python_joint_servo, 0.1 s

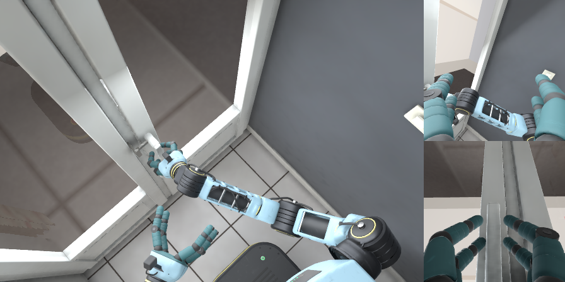R joints 30 -9 -27 80 -18 -69 -60, 648 -35 1005, 74 -1 -68, 1 100 0, 27, tips 19 -23 130, 19 21 130, -19 21 130, -19 -21 130. L joints 17 26 -1 144 -101 65 -82, 396 53 1306, 41 -91 -7, -85 -41 32, 112, tips 19 66 131, 19 -66 131, -19 -66 131, -19 66 131. Torso joints 806. Camera 295 64 2239, 21 -19 -96, -68 -74 0
right.servo_j([0.522, -0.163, -0.469, 1.396, -0.306, -1.203, -1.042])
right.gripper.move(0.027)
right.move_thumb(0.019, -0.023, 0.130)
right.move_index(0.019, 0.021, 0.130)
right.move_middle(-0.019, 0.021, 0.130)
right.move_ring(-0.019, -0.021, 0.130)
left.servo_j([0.302, 0.462, -0.018, 2.509, -1.757, 1.140, -1.432])
left.gripper.move(0.112)
left.move_thumb(0.019, 0.066, 0.131)
left.move_index(0.019, -0.066, 0.131)
left.move_middle(-0.019, -0.066, 0.131)
left.move_ring(-0.019, 0.066, 0.131)
torso.move(0.806)

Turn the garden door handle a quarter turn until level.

right.servo_j([0.548, -0.167, -0.463, 1.322, -0.301, -1.149, -1.029])
right.gripper.move(0.021)
right.move_thumb(0.019, -0.019, 0.131)
right.move_index(0.019, 0.018, 0.131)
right.move_middle(-0.019, 0.018, 0.131)
right.move_ring(-0.019, -0.018, 0.131)
left.servo_j([0.301, 0.462, -0.017, 2.510, -1.756, 1.140, -1.432])
